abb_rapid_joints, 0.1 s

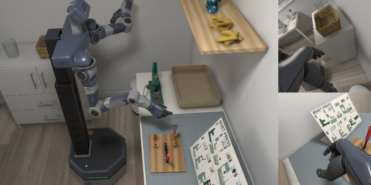R joints 23 10 -4 109 6 -58 60, 558 -320 187, 69 39 -60, 49 -87 -1, 27, tips 15 18 125, 15 75 126, 6 44 74, -10 40 66, -21 39 60. L joints 40 87 65 44 -104 -108 102, 254 696 287, 5 13 -99, 98 17 7, 96, tips 15 12 123, 21 -106 124, 4 -106 125, -13 -107 122, -28 -104 102. Torso joints 621. Base. Camera 360 -1492 1359, 2 76 -65, 100 -5 -3
T_ROB_R: MoveAbsJ [23.3,10.0,-3.6,108.6,6.5,-57.9,60.4], vmax, fine, tool0;
T_ROB_R: g_MoveTo 26.6;
T_ROB_R: Set_thumb [15.1,17.7,124.6];
T_ROB_R: Set_index [15.4,75.2,125.7];
T_ROB_R: Set_middle [6.4,43.5,74.2];
T_ROB_R: Set_ring [-9.9,40.5,66.1];
T_ROB_R: Set_little [-21.0,38.9,59.8];
T_ROB_L: MoveAbsJ [39.5,87.4,65.2,43.6,-104.2,-107.9,102.3], vmax, fine, tool0;
T_ROB_L: g_MoveTo 96.0;
T_ROB_L: Set_thumb [15.0,12.1,123.0];
T_ROB_L: Set_index [21.1,-105.7,124.2];
T_ROB_L: Set_middle [4.0,-106.3,125.3];
T_ROB_L: Set_ring [-12.6,-106.9,121.6];
T_ROB_L: Set_little [-28.2,-104.4,102.2];
Set_torso [620.6];
Set_base [0.0,0.0,0.0];

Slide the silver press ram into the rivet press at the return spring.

T_ROB_R: MoveAbsJ [28.1,12.0,-0.6,103.1,13.9,-54.6,52.2], vmax, fine, tool0;
T_ROB_R: g_MoveTo 26.7;
T_ROB_R: Set_thumb [15.2,17.6,124.6];
T_ROB_R: Set_middle [6.4,43.6,73.7];
T_ROB_R: Set_ring [-9.9,40.5,66.0];
T_ROB_R: Set_little [-20.7,38.9,60.0];
Set_base [0.0,-0.1,0.0];
